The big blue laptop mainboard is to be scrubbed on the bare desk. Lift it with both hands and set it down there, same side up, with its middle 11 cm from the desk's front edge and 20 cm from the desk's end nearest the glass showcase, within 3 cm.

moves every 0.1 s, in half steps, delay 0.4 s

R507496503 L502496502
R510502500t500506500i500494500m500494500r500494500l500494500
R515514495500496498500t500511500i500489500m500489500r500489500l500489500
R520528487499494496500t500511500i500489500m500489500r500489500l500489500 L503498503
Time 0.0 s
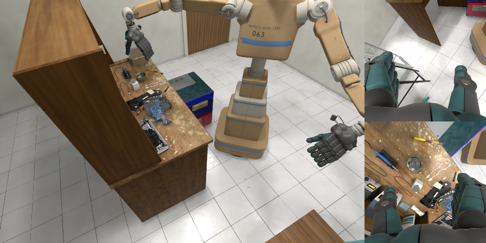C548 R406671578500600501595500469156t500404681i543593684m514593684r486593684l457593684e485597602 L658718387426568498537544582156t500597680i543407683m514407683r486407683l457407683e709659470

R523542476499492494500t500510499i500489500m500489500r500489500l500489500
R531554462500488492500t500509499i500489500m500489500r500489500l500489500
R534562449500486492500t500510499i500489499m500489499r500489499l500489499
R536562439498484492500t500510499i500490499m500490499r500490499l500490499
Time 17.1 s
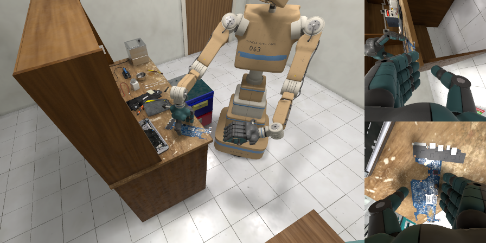C548 R485729445501600502533498594090t500440680i543556684m514556684r486556684l457556684e515675520 L554737425411540519539592491031t500530680i543473683m514473683r486473683l457473683e655693482

L505494503
R502498502
R502500502
R502504502500502500500
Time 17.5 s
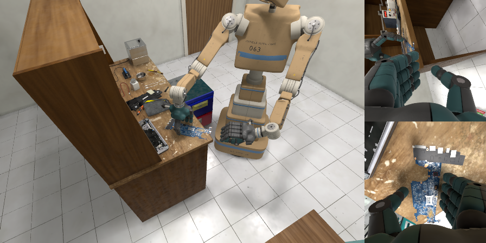C548 R484729445501600502533498594090t500440680i543556684m514556684r486556684l457556684e515676520 L551738425411542521541591490031t500530680i543473683m514473683r486473683l457473683e653692481

R503506503
R503506503
R502504502
R502504502
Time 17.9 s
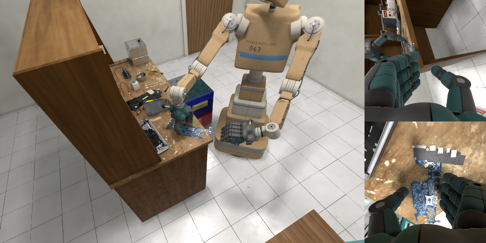C548 R484730445501600502533498594090t500440680i543556684m514556684r486556684l457556684e515676520 L552738425411542520541591490031t500530680i543473683m514473683r486473683l457473683e653692481

R502504502
R503506503
R503504503
R503504503
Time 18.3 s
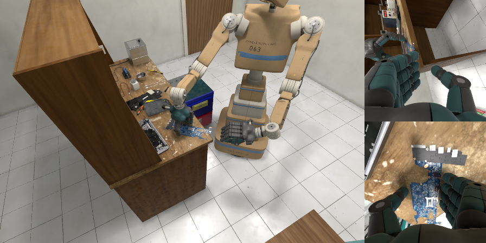C548 R484732445501600502534498594090t500440680i543556684m514556684r486556684l457556684e515676520 L552738425411542520541591490031t500530680i543473683m514473683r486473683l457473683e653692481

R503496503
hold
hold
hold
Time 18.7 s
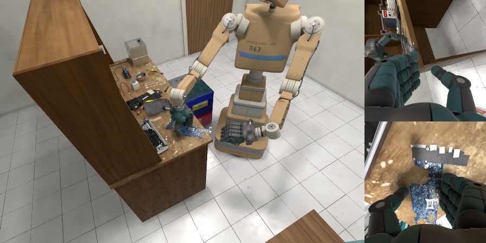C548 R484733445501600501534499594090t500441680i543556684m514556684r486556684l457556684e516677520 L552738425411542520541591490031t500530680i543473683m514473683r486473683l457473683e653692481

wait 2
R502496502t500503500i500497500m500497500r500497500l500497500
R502498502t500505500i500496500m500496500r500496500l500496500
Ri500496500m500496500r500496500l500496500
Rt500505500i500495500m500495500r500495500l500495500
Rt500505500i500495500m500495500r500495500l500495500
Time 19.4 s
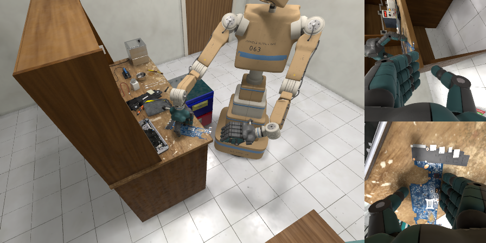C548 R484733445501600501534498594088t500441680i543555684m514555684r486555684l457555684e515677520 L552738425411542520541591490031t500530680i543473683m514473683r486473683l457473683e653692481

Rt500505500i500495500m500495500r500495500l500495500
Rt500505500i500495499m500495499r500495499l500495499
Rt500505500i500495499m500495499r500495499l500495499
Rt500505500i500495500m500495500r500495500l500495500
Rt500505500i500495500m500495500r500495500l500495500
Rt500505500i500495500m500495500r500495500l500495500
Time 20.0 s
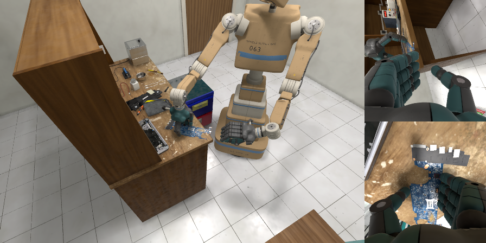C548 R484733445501600501534499594075t500446680i543547684m514547684r486547684l457547684e515677521 L552738425411542520541591490031t500530680i543473683m514473683r486473683l457473683e653692481

Rt500505500i500495500m500495500r500495500l500495500
Rt500505500i500495500m500495500r500495500l500495500
Rt500505500i500495500m500495500r500495500l500495500
Rt500505500i500495500m500495500r500495500l500495500
Rt500505500i500495500m500495500r500495500l500501500
Rt500505500i500495500m500495500r500495500
